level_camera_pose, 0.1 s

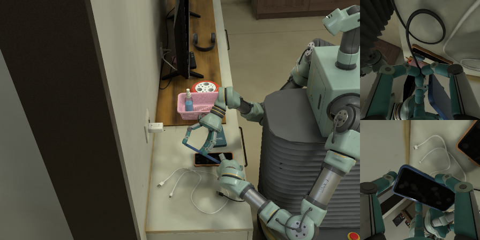R 0 1137 1210, -51 62 -59, 85 47 -24, 89, tips 0 -61 147, 40 20 147, -45 23 148. L 111 1208 1178, 1 55 84, -58 69 -45, 4, tips 0 12 132, 7 -5 132, -8 -6 131. Base. Camera 1280, -4 63 77, 100 7 0
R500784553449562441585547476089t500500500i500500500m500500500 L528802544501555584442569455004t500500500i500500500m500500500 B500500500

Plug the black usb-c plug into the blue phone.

R500784553449562441585547476074t500505500i481493497m516495499 L527802545501556583443568454000t500493496i492506494m507506495
